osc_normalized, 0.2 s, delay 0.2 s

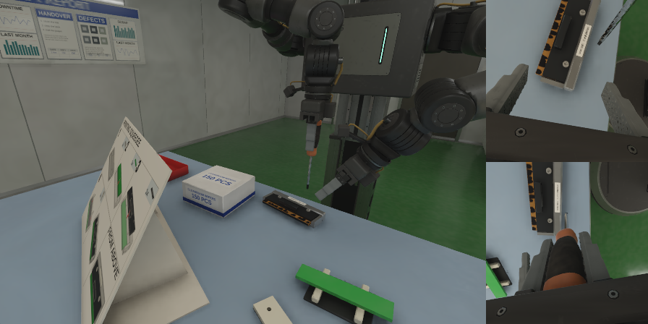R 416 -1 196, 0 0 -100, -100 -10 0, 29. L 456 71 103, 3 -61 -79, -100 5 -7, 86. Base. Camera 1035 232 392, -75 -56 -36, -60 80 0

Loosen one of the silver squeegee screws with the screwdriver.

[-0.025, 0.049, -0.031, 0.000, -0.001, -0.518, 0.99, 0.033, 0.033, -0.056, 0.053, 0.019, -0.036, -0.56, 0.000, 0.000, 0.000]
